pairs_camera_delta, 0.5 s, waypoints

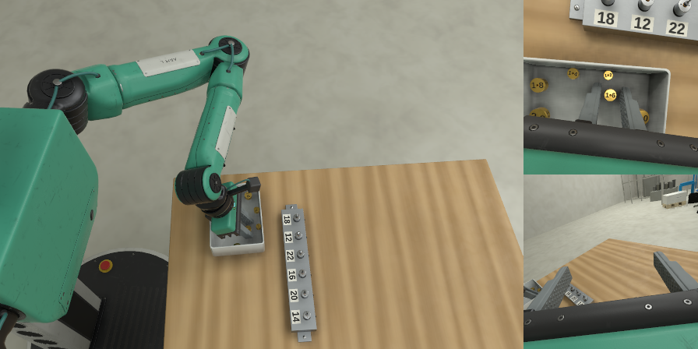R 65 369 618, 67 -60 44, 74 58 -35, 110. L -33 123 1059, 44 48 75, -1 84 -53, 25. Camera 981, -3 -53 -85

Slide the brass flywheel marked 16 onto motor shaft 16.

R: position x=+0 y=+0 z=+0 rotation rx=+0.0 ry=+0.0 rz=+0.0 | L: position x=+0 y=+0 z=+1 rotation rx=+0.1 ry=+0.1 rz=+0.1 grip=-25
